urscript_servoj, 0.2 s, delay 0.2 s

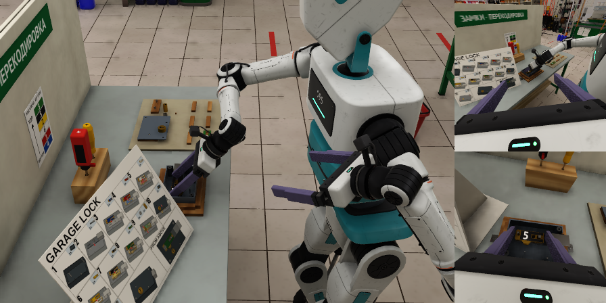R joints 68 27 -87 111 -152 93 93, 534 -97 40, 65 -12 -75, -19 -98 0, 83. L joints -28 51 80 143 -49 81 -10, 274 247 319, 53 -75 -41, -78 -62 13, 128. Torso joints 388. Base. Camera 573 1113 1043, -13 -80 -59, -99 16 0
servoj([1.1858, 0.4647, -1.5141, 1.9383, -2.6525, 1.6304, 1.6233]) # right
rq_move(90) # right
servoj([-0.4962, 0.8872, 1.3895, 2.4964, -0.8572, 1.4195, -0.1802]) # left
rq_move(0) # left
set_torso([0.388])
set_base([0.000, 0.000, 0.0000])

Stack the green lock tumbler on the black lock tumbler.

servoj([1.1932, 0.4659, -1.5061, 1.9461, -2.6429, 1.6399, 1.6202]) # right
set_base([0.000, 0.000, 0.0002])
